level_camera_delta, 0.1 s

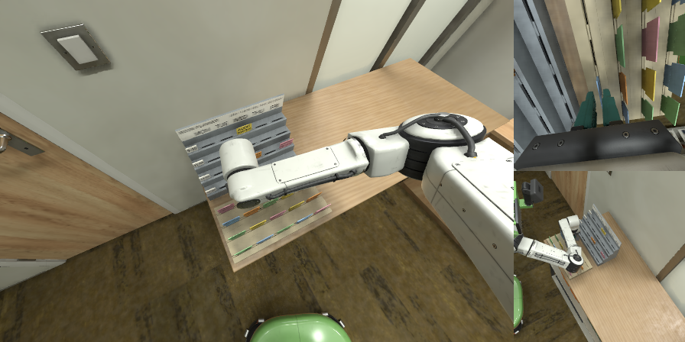R -39 536 192, 0 100 0, 44 0 -90, 16. Base. Head -4 62. Camera 595, 0 88 47, 100 0 0

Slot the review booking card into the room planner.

R500517499 B500500500 E500500
